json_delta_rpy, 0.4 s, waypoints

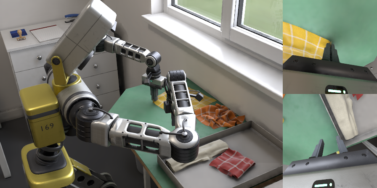R 389 -179 113, 0 0 -100, -26 -96 0, 41. L 479 175 30, 0 0 -100, -47 88 0, 3. Base. Camera -156 -1078 875, 36 79 -50, 90 -44 -5

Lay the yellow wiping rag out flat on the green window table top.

{"right": {"position": {"x": 0.2, "y": -0.2, "z": -0.1}}, "left": {"position": {"x": -118.7, "y": -21.8, "z": -4.1}, "rotation": {"roll": 0.1, "pitch": -0.1, "yaw": -1.8}, "grip": 0.05}, "base": {"forward": -0.1, "left": 0.0, "turn_left": 0.0}}
